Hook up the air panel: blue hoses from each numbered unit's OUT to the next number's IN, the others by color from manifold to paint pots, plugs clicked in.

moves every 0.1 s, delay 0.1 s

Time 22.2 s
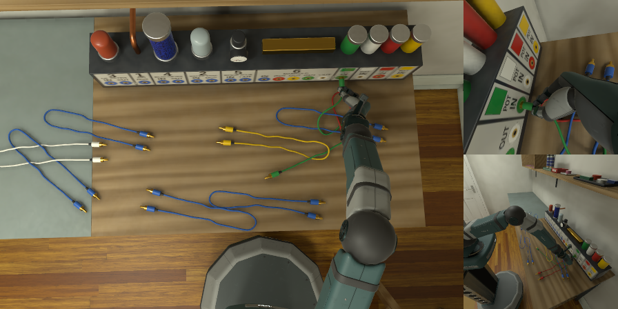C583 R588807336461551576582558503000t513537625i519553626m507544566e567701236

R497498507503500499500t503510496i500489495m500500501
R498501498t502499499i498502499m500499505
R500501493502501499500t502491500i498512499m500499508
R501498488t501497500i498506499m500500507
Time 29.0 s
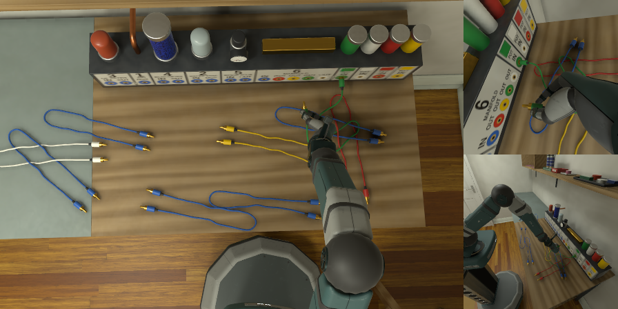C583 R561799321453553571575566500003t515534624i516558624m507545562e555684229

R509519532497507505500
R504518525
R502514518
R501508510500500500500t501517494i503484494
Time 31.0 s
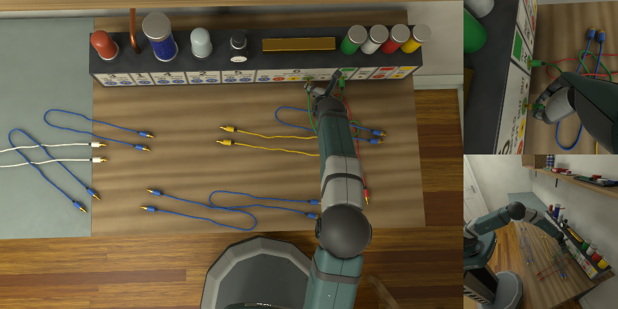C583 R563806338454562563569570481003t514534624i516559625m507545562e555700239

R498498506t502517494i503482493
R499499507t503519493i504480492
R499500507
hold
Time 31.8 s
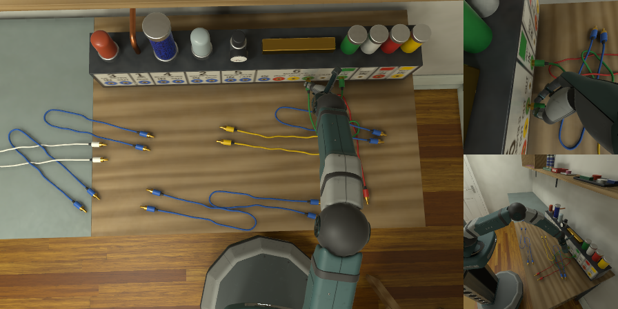C583 R562806340454562563569570481000t512537623i520559625m507545562e555701239

Rt505512496i499483493
R499499502t502504499i499495498
R500500500t500499500i501501500
R500501495501499499500t500497500i501503500
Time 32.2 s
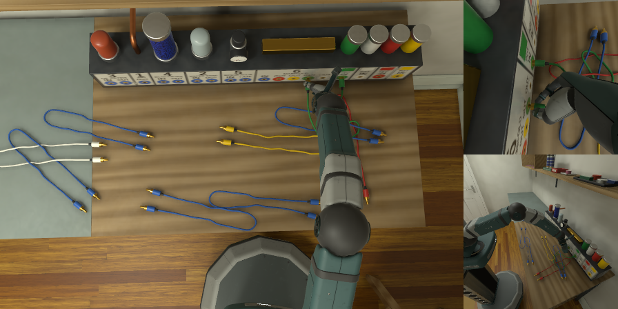C583 R562806340454562563569570481002t512536623i518560625m507545562e555701239

R501502489502497498500t500500499i501500500
R501503482504496497500
R501502480505496497500t503497501i498501500m499498512
R500502486503497498500t503500501i496500499
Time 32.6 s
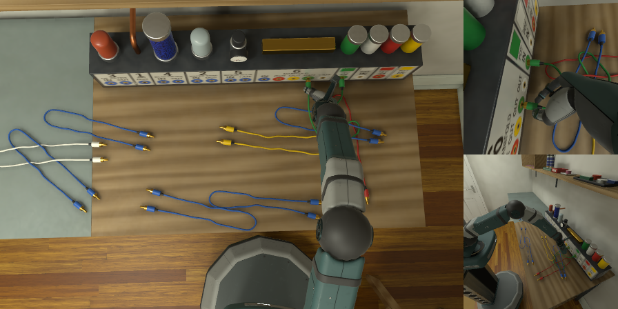C583 R563806334453561564572568488003t512534623i519561625m507544564e556696237

Rt503497502i496502500m499499509
R500500500t501498501i499501501m500500502
Ri499501501m500501501
Rt500505500i500496500
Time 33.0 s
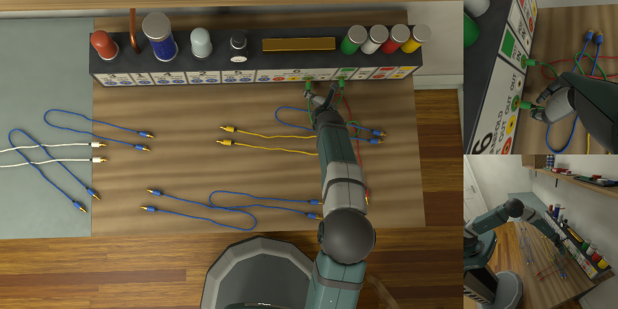C583 R563807333453561564573568490007t515531624i516563626m506543573e556695236

R500501500i500494500
R500502501i500494500
Rt500505500i500494500
R500500502t500504500i501494500
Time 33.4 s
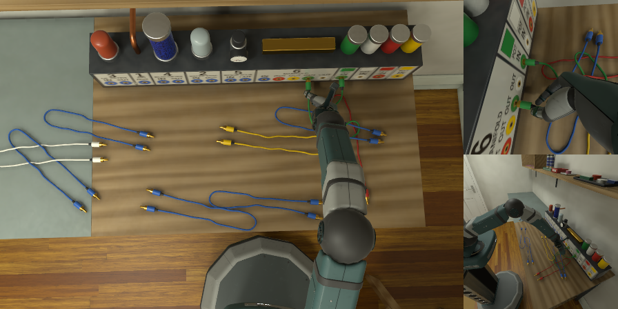C583 R563807333453561564573568489000t515536624i516557626m506544574e556696237

R500499502t500499500i501494500
R500498503t501503499
R500497507t502510497i502489496m500500498
R500497512t502516495i502485494m500500497
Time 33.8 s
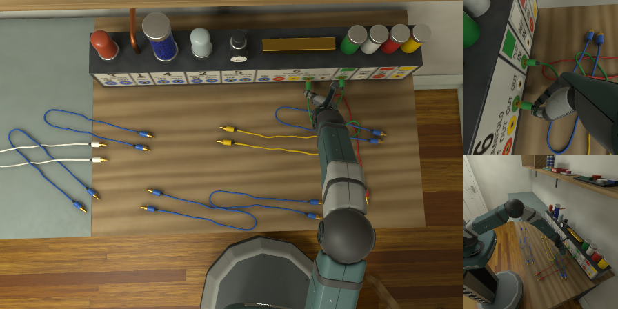C583 R563807334453561564573568489000t513537624i516553626m506544574e556696237

R499497514t504518494i503484493m500500497
R499496516m500500497
R498496518t507519495i503484494m500500497
R497496518t507517495m500500497
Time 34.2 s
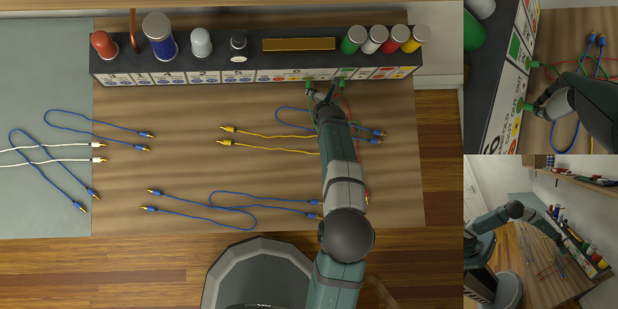C583 R563806336453561563572568488000t510539624i518553626m506544570e556698238

R497497516502500500500t506511497i500489496m500500497
Rt506508498i499490497m500500497
R497498516
Rm500500501
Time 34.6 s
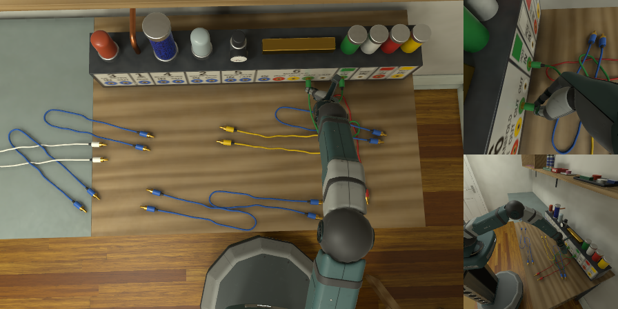C583 R563805336453561563572568488000t511540624i516554626m506544566e556698238

R496499513i502490497
R498499505t504503499i501495498m500500503
R499499497502500500500t504494500i500504499m500500505
R500499492502501500500t502487500i499511499m500500506
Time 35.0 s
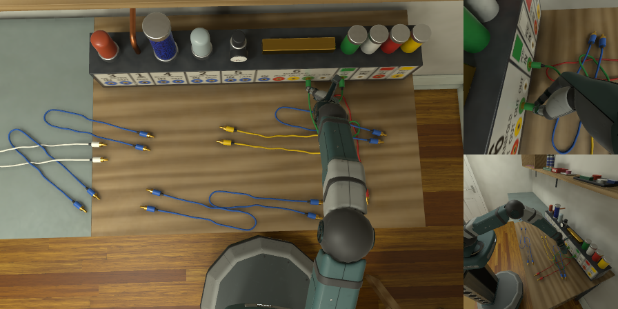C583 R563805336453561564572568489000t514540624i516555627m506544570e556697237

R502496489501500500500t502495501i500503499
R509489487500498498500t500491500i499510499
R517482485500493495500
R525480482501484488500i499506500
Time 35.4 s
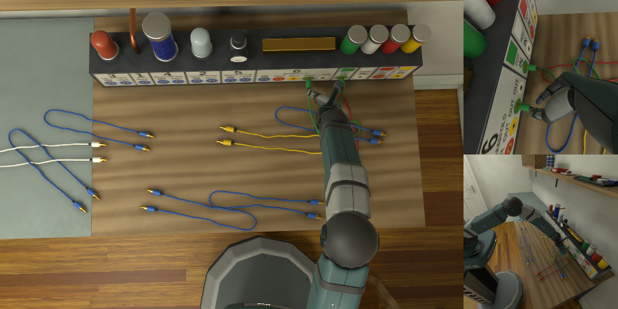C583 R567801331453562563575565492010t515529624i515564625m506544574e557691233

R530481480501475482500t500497500
R529487482500470479500
R527491484500468477500
R525494484499468477500
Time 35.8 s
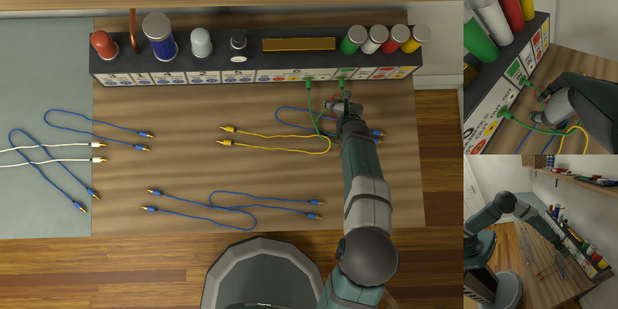C583 R579795323451575544587542526013t515527624i515567625m506544574e563684228

R525494484499469476500
R525496484498470476500
R524498485497470476500
R524500485497470475500
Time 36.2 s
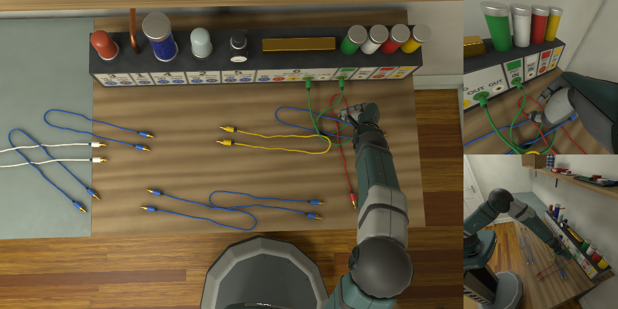C583 R589794315466591523577514562014t515527624i515567625m506544574e567681224

R522502484496471474500
R522504483496471474500
R522506483495472474500
R523507483494473474500
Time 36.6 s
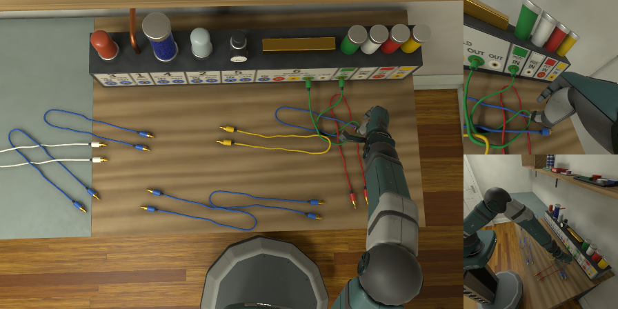C583 R600796308495599509547495588014t515527624i515567625m506544574e570680222

R522509483494473473500
R521512483494473473500
R519517484494476475500
R513522490495482482500
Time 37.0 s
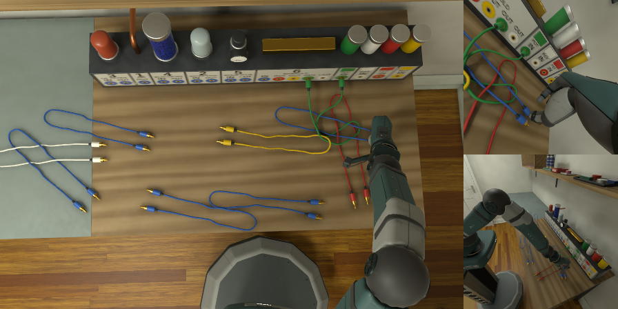C583 R610801301530595505508492599014t515527624i515567625m506544574e573681221

R506525495497490489500
R502516499499495495500
R501506499
hold
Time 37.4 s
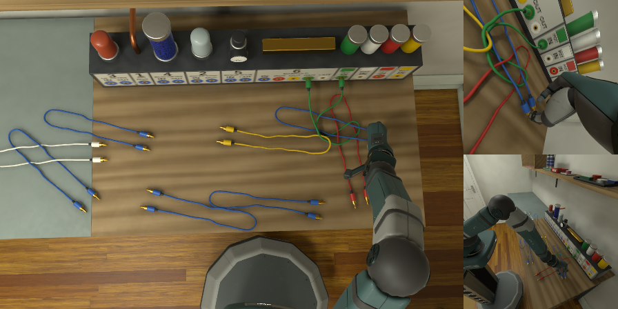C583 R612807300539592506498494600014t515527624i515567625m506544574e575685224

hold
R501504500500503503500t500505500i500495500
R502507500500506506500
R502506500500505505500t500505500i500494500
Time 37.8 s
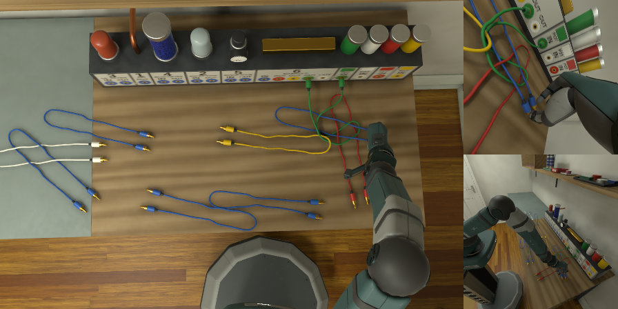C583 R612809300536593504502495600009t515530624i515564626m506544574e575686225

R501503500t500504500i501494500
R500505499t500504500i501494500
R501510496t500504500
R505509489500502500500t500504500i500497500
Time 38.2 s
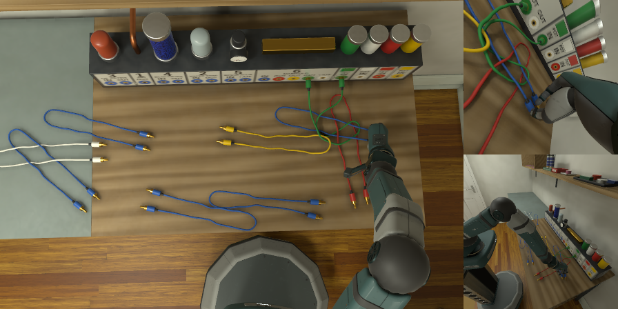C583 R612812299534594504504495600001t515535624i516557626m506544574e576688226

R508503483500503500500t500501499i500497499
R507493484t500505498i501492497m500499499
R505487490i501493498m500500498
R502489496500501500500t500500499i500500499
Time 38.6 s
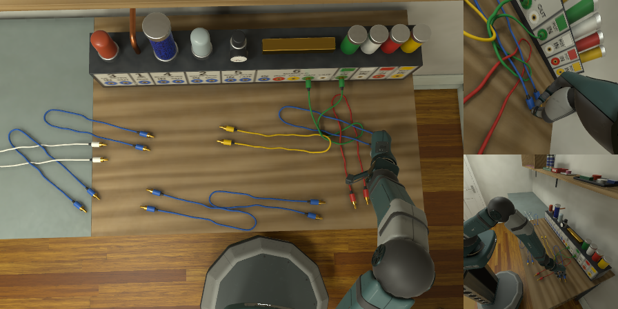C583 R615810294535594503507495600000t515539623i517551624m506544573e577685223

R501495498t500492501i499510501m500500501
Rt500488501i499515501
Ri499513501
Rt500494501i499508501
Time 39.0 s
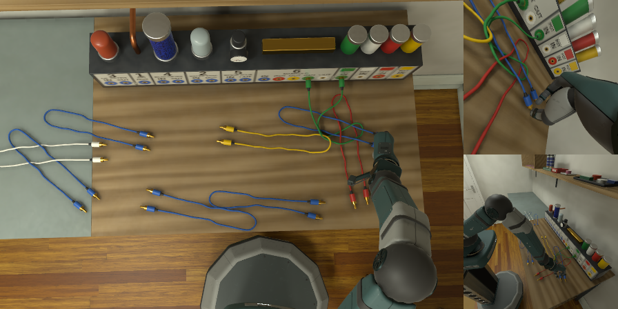C583 R615808293535594503508494600010t515529624i516564625m506544574e577684222

hold
hold
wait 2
R499499504501505506500t500506500i500494500
R498499508501511511500
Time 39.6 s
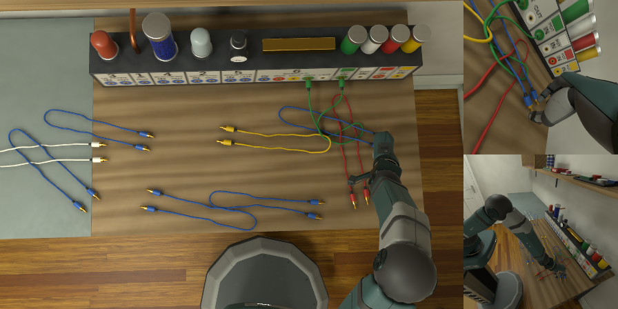C583 R615808293534594502508494599014t515526625i515567626m506544574e577684222

R498501509502512512500t500506500i500494500
R499503507501511510500t500505500i501494500
R499503504501507506500t500505500i501494500
Rt500505500
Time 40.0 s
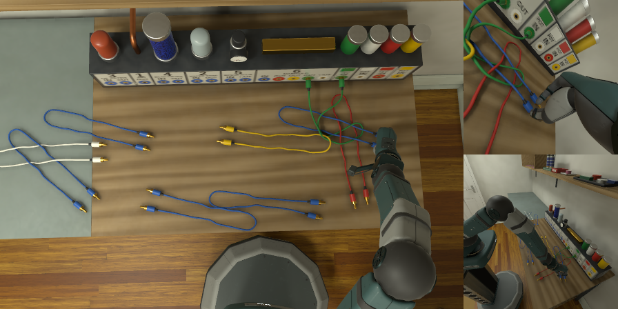C583 R614809296519598500525495597003t515534625i516559626m506544574e577686223

R500506499t500503499i500496499
R501510496t500508497i501491497m500500498
R503509489500502500500t500501500i499500500m500500501
R504503482500503500500i500502501m500500501
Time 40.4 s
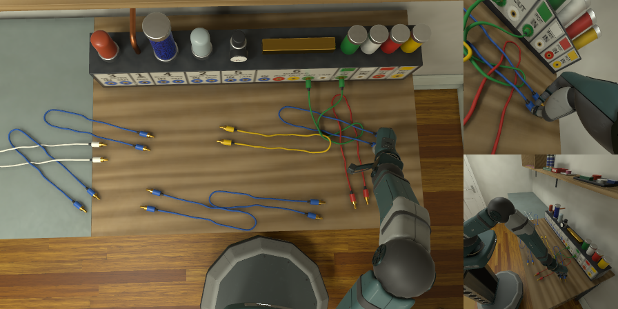C583 R614812295518598500526495596000t516540623i517552624m506544573e578687224

R504494482t500497501i500502501
R503488488t500501499i501497499m500500499
R502490495t500498499i500500499m500500499
R501495499t500493500i499508500
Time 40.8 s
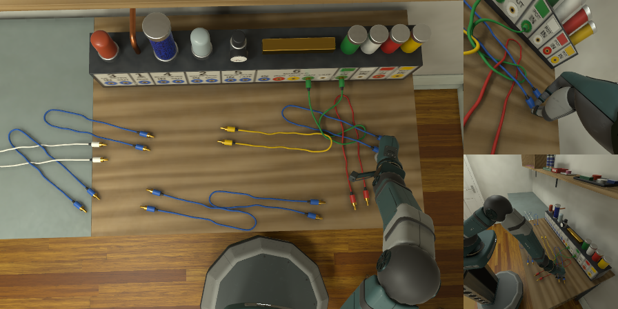C583 R615809290518598500529495596000t516539624i517554625m506544574e578683220

Rt499488501i498513501m500500501
Rt500490501i499511501
hold
Ri500503500
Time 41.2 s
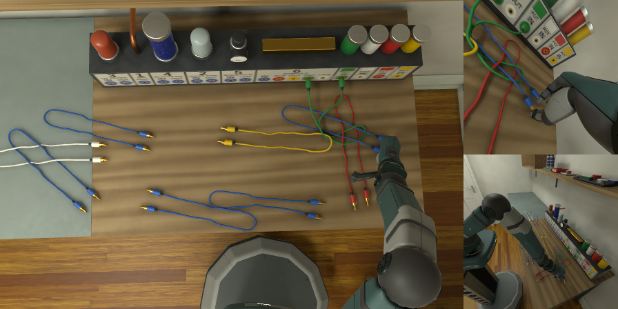C583 R615808290518598500529495596011t515528624i515565626m506544575e578683220

hold
hold
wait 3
R497503507500501501500
R495507513500501502500
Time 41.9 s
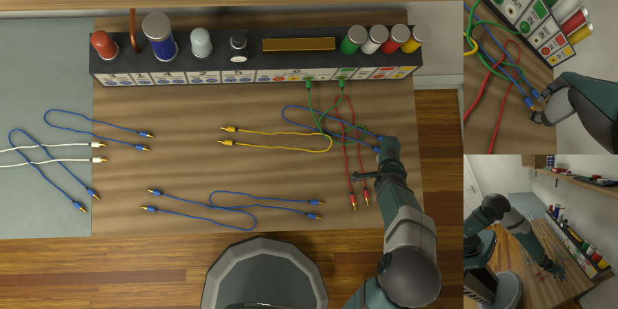C583 R615808290518598500529495596014t515527624i515567626m506544575e578683221

R496513511
R499517505t500501500i500498500
R500512501501500500500t500506499i500494499m500500499
R500505500t500504500i500496500
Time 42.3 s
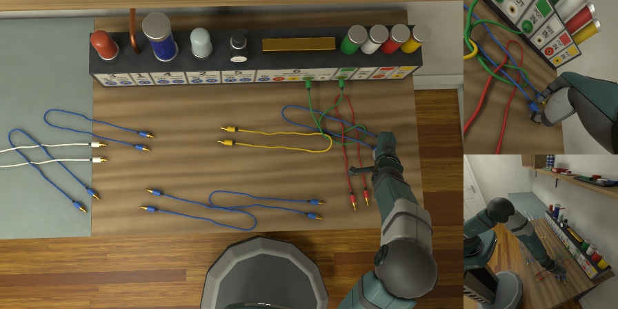C583 R614814293516599500529495595013t515527624i516566626m506544575e579688224

Rt500507498i500494498m500500499
R500500500500499499500t500499500i499500500m500500501
R499500500499492493500t500499500i500501500m500500501
R497500500497484486500t500501500i500498500
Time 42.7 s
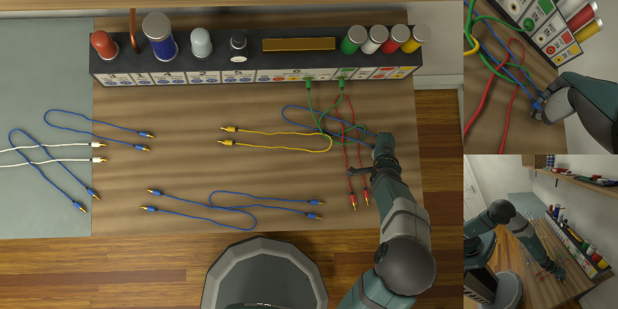C583 R614815294518598500528495596006t515531624i515562625m506543574e579688224

R496500499497478480500t501508498i502491497m500500497
R496501499499476476500t501514496i502486495
R495503498501477474500t501511497i502489497m500500497
R495503497503479473500t500509498i501492498m500500497
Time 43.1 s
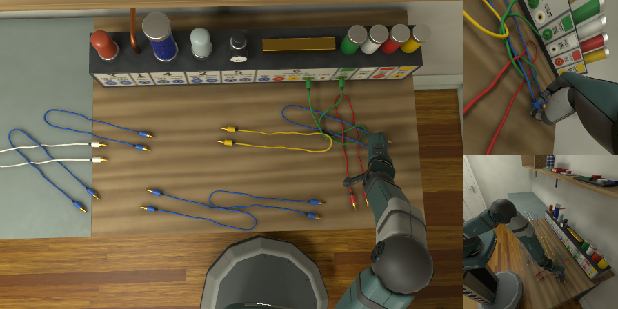C583 R614814293545589508495494600003t516533623i516559624m506544572e577689226

R496503497504482474500m500500497
R497503498504486477500t500509497i501490497m500500497
R499501499503492486500t501513496i502486495m500500497
Rt501514495m500500497
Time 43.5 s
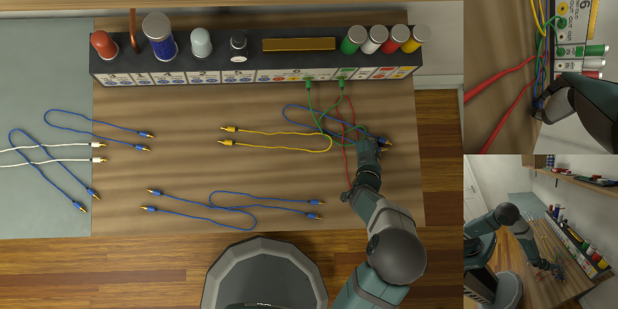C583 R613815293568568525470495595003t516534623i516560625m506544569e577694229

Rt501515495i503484494m500500497
Rm500500497
Rm500500497
Rm500501498
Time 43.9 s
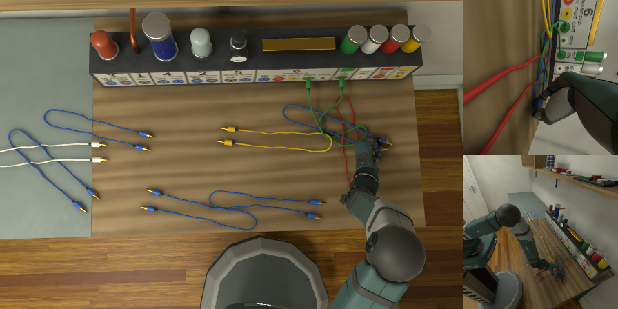C583 R613815293569567526469495595003t516534623i516560625m507544565e577694229

R499498500t501517494i503482493m500501498
R498488501498499499500t501518493i503480492
R494477502496496498500t501519493
R479469507492491496500
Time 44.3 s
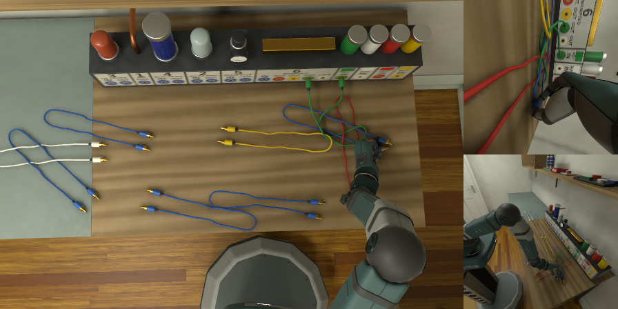C583 R613811294570567526468497595003t516534623i516559625m507545563e575689227

R463467512488485494500
R451470517486480492500
R445475518485478491500
R442479519486477491500
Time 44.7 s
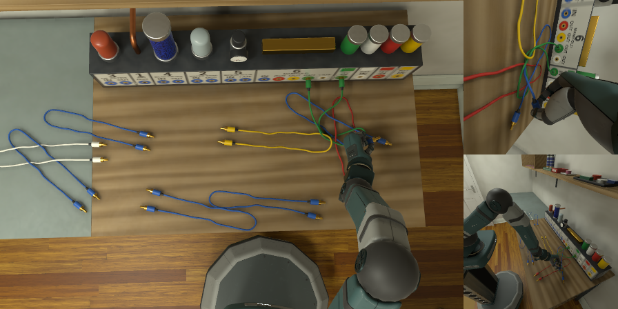C583 R597799299570565531448516584003t514534623i516559625m507545563e563678222

R441482520486477491500
R440487520486476491500
R439492520487475491500
R439498520488475491500t505519493
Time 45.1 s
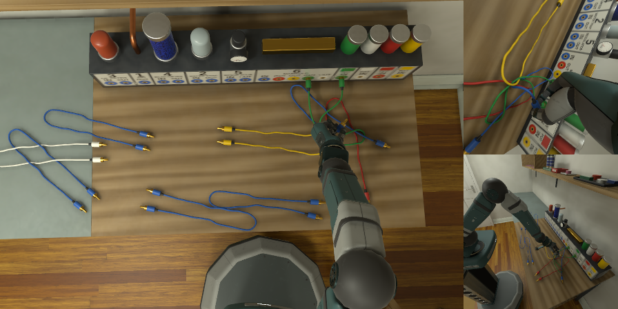C583 R573792307566563541427539556003t513534623i516559625m507545562e552674221

R438503520488475491500
R438508520488475491500
R440511520489476491500
R443514520490477492500
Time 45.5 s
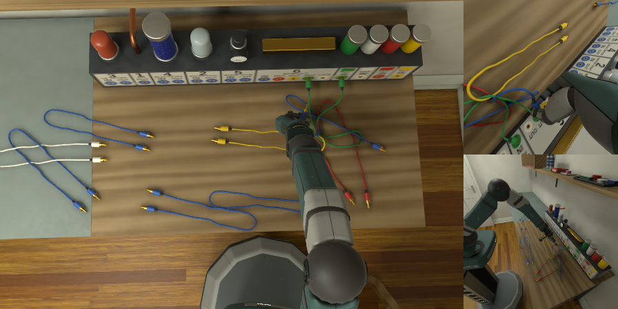C583 R548794316558562553420557520003t514534623i516559624m507545562e542679226

R447516522491478492500
R461519525493484494500
R477520526496491497500
R489519524498496499500
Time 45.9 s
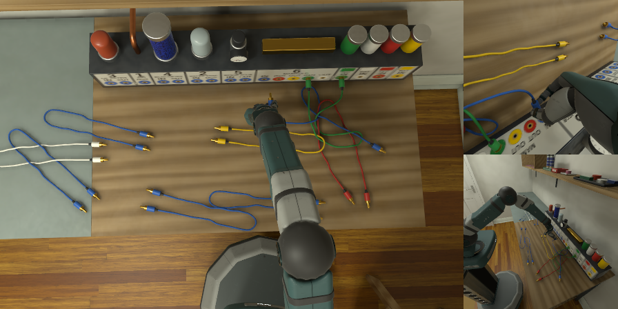C583 R530801326549564560425565492003t514534623i516559624m507545562e534692234

R496515519
R499509511
hold
Rt505520493i503482493
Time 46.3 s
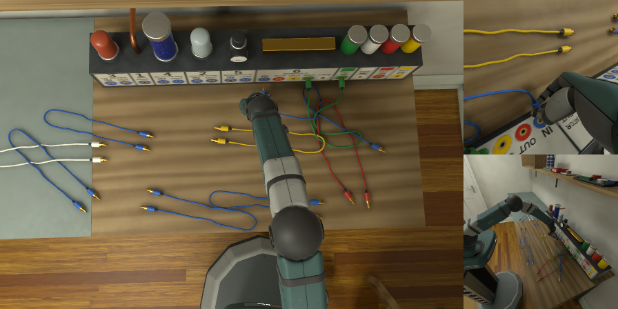C583 R528807333548564560426566489003t514534623i516559624m507545562e534699238

hold
R500500501
R501502504500500500500
R502503508
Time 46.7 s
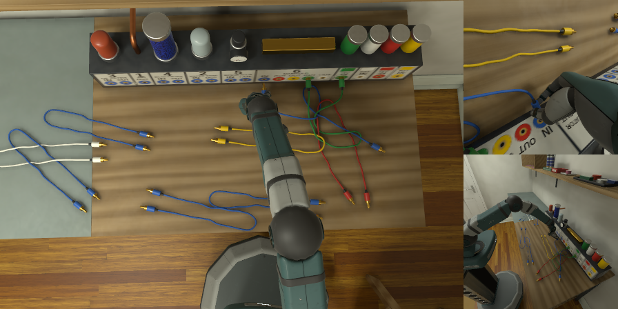C583 R528806333548564560425566490003t514534624i516559625m507545562e534699238

R501502509499501500500
R499499508498502500500
R499498506496503501500
R499498505495503501500
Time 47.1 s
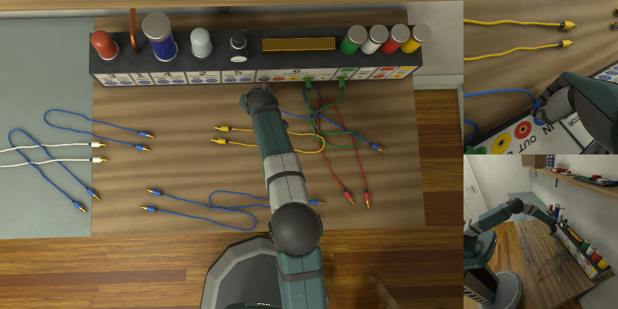C583 R528807336549565558425565489003t514534624i516559625m507545562e534703240

R499497504494504501500
R498497503493504501500
R499497504
R501499505498501500500
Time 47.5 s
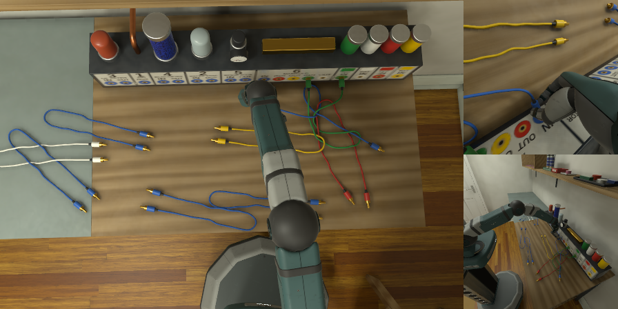C583 R528806337551571549424564487003t515534624i516559625m507545562e533708241

R501499505500501500500
R501499506
R501499507
R501500507
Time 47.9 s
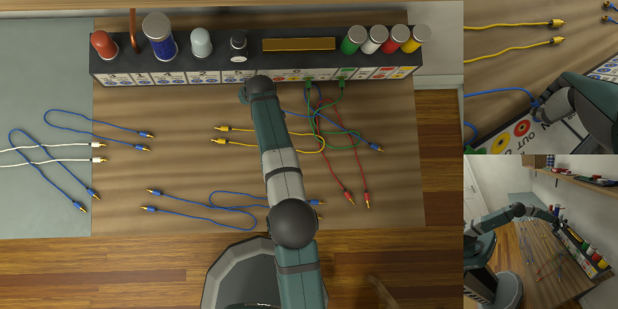C583 R528806338552571548424564487002t517534624i516559625m507545562e533710242

R501500505
hold
hold
hold
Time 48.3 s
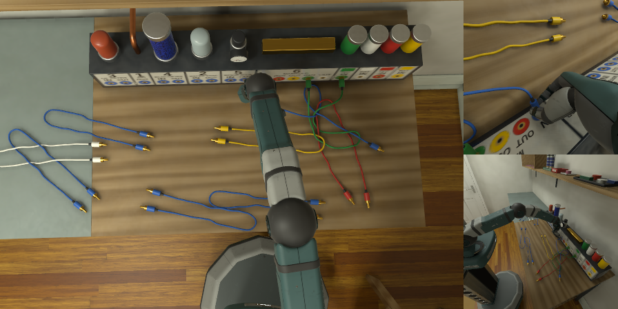C583 R528806339552571548424564487002t518534624i516559625m507545562e533711242

R500499502t501510497i502491497
R500500501501499500500t499500500i500499500
R500500497503498500500t500498500i500502500
R500501491506496499500t500497500i500503500
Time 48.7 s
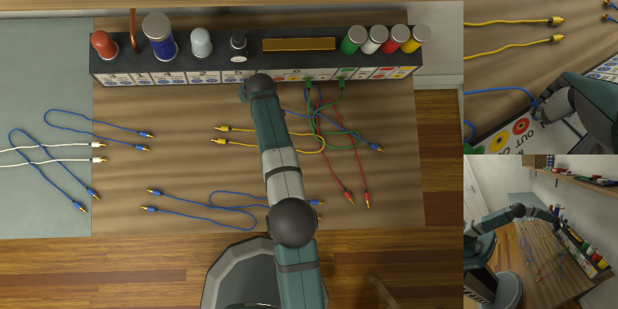C583 R528806339551570550424564488005t517533624i516560625m507545562e533709242

R501501485508493499500i500502500
R501501482509492498500t500501500i500499500
R501501485509492498500m500500501
R501502490508492498500t499500500i500499500m500500502
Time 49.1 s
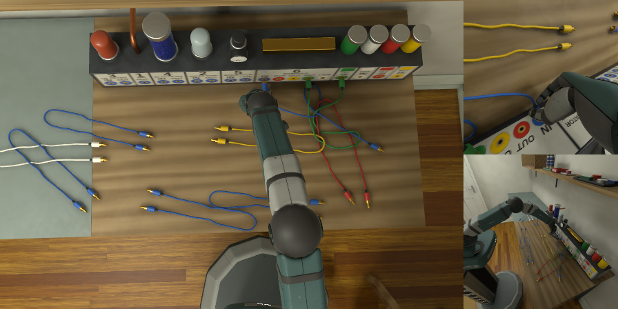C583 R528806333547562563427567488006t517532624i516561625m507545563e534698238

R501501495505495498500t498499500i499501500m500499507
Rm500499505
Rm500499507
Ri500501500m500500505
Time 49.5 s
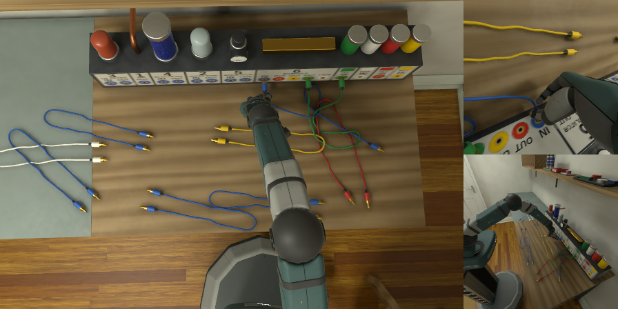C583 R528806332545558568429569488007t516531624i515562625m507544569e534696237

Rt499504500i500496500m499500506
hold
R501501501
Rt500504500i500496500
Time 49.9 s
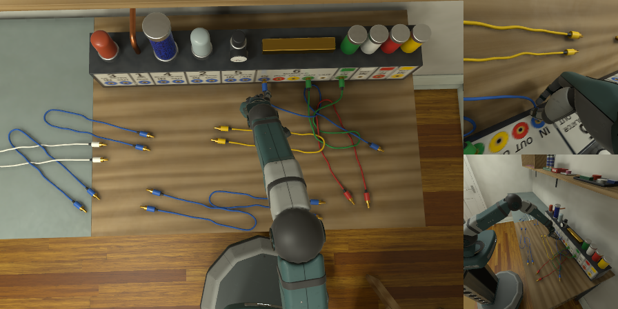C583 R528806332545558568429569488001t515534624i516559625m506543575e534697237

R501501501i500496500
R500500501t500503500i500496500
R499499502t500499500i501495500
R498498506t500500499i500498500
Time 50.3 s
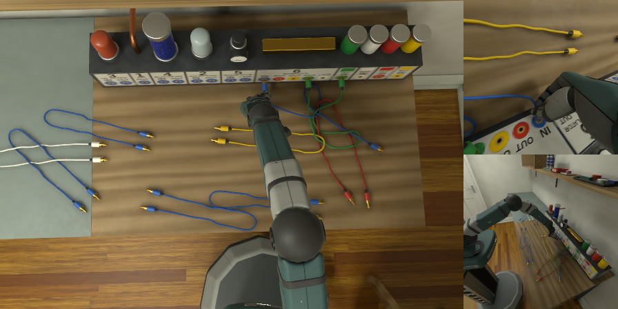C583 R528806333545558568429569488000t515536624i516555626m506543575e534697237

R498497511t500506498i501494498m500500499
R499497513t501513496i502489495m501500497
R499496514t499511497i502490496
R499497516t498507499i501493498m500500497
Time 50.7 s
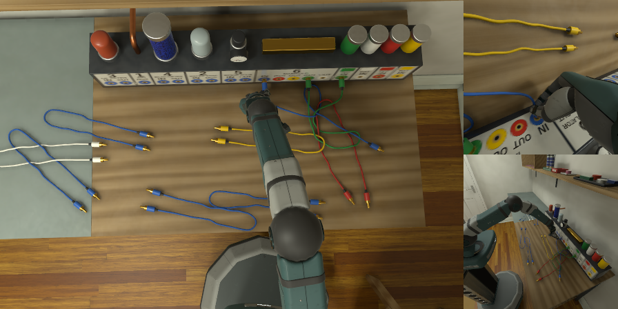C583 R528806335545559567429569487000t519538624i517555625m506544572e534699238

R500497517t497507498m500500497
Rt497507498i501491497m500500497
R501498513t496505498i500492497m500500497
hold
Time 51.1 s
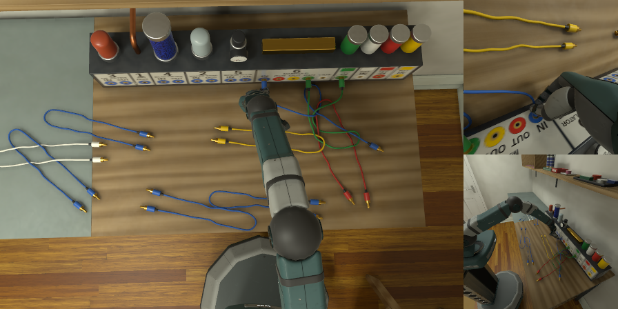C583 R527805336545560567429569486000t520539624i517556626m506544568e533700238

hold
R499499505t496505499
R498500497502499500500t496501500i500496499m500500502
R498499493t496494500i499504499m500499503
R497497490501499500500t497494500i499506500m500498504
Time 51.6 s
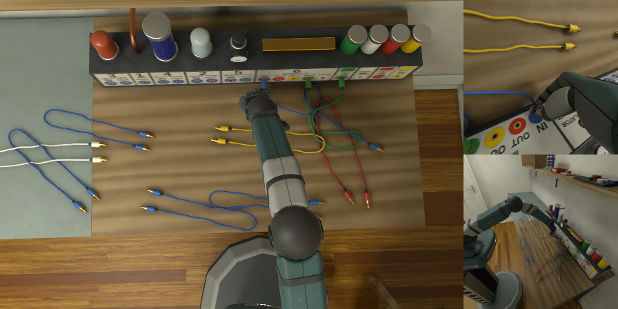C583 R527805335544559568429569487000t518538624i516555625m506544569e533698237

R494489487501501502500t498489500i499512500m500499504
R493482484501506504500m500500502
R507477481500516509500m500501501
R525477479500526512500m500501501
